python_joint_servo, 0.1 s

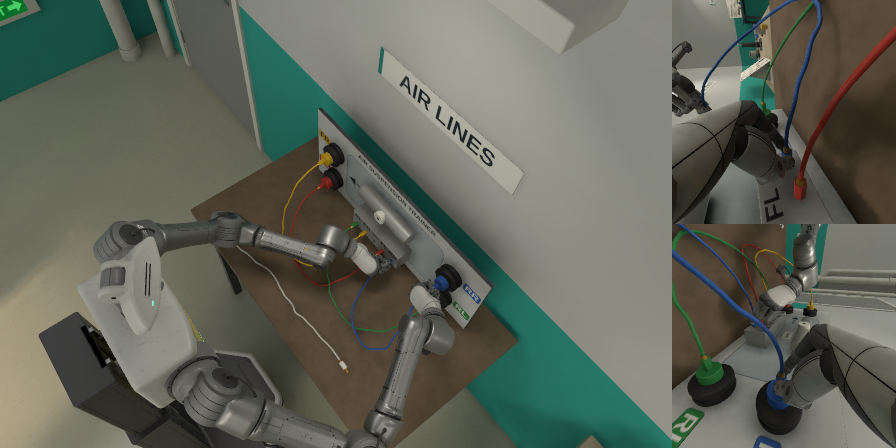R joints 38 57 -28 96 93 -45 -95, 757 -298 1020, 81 13 -57, -16 99 0, 0, tips 17 40 132, 17 63 137, 7 48 67, -11 47 60. L joints 45 14 -53 77 36 -31 -58, 758 -97 865, 80 -13 -58, 17 99 1, 0, tips 17 -41 132, 17 -64 137, 7 -49 68, -11 -47 60. Torso joints 760. Base. Camera 132 -603 2493, 31 39 -87, 80 -61 1
right.servo_j([0.665, 1.003, -0.486, 1.683, 1.628, -0.781, -1.654])
right.gripper.move(0.000)
right.move_thumb(0.017, 0.040, 0.132)
right.move_index(0.017, 0.063, 0.137)
right.move_middle(0.007, 0.048, 0.067)
right.move_ring(-0.011, 0.047, 0.060)
left.servo_j([0.792, 0.240, -0.921, 1.337, 0.636, -0.540, -1.020])
left.gripper.move(0.000)
left.move_thumb(0.017, -0.041, 0.132)
left.move_index(0.017, -0.064, 0.137)
left.move_middle(0.007, -0.049, 0.068)
left.move_ring(-0.011, -0.047, 0.060)
torso.move(0.760)
base.move(0.000, 0.000, 0.000)

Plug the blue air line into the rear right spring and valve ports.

right.servo_j([0.709, 0.981, -0.512, 1.610, 1.652, -0.784, -1.695])
right.move_thumb(0.024, 0.074, 0.114)
right.move_index(0.026, 0.022, 0.115)
right.move_middle(0.007, 0.049, 0.067)
left.servo_j([0.836, 0.233, -0.936, 1.260, 0.703, -0.499, -1.057])
left.move_thumb(0.021, -0.073, 0.116)
left.move_index(0.027, -0.020, 0.112)
left.move_ring(-0.011, -0.047, 0.059)
